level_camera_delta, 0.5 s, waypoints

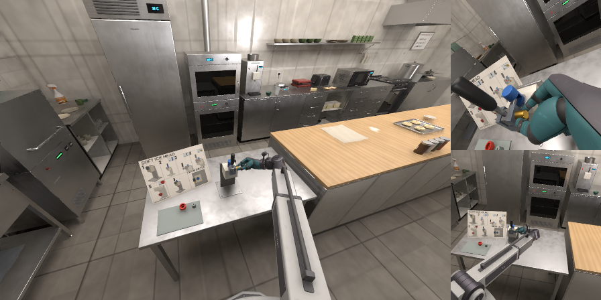R 78 622 662, -89 34 -31, -25 22 94, 0, tips 15 37 122, 15 64 122, 7 33 70, -8 29 64, -17 31 56. Base. Camera 876, 0 60 80, 100 0 0

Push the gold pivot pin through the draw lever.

R499500500500500500508t500490500i499508501m500500504r500500503l500500502 B500500500
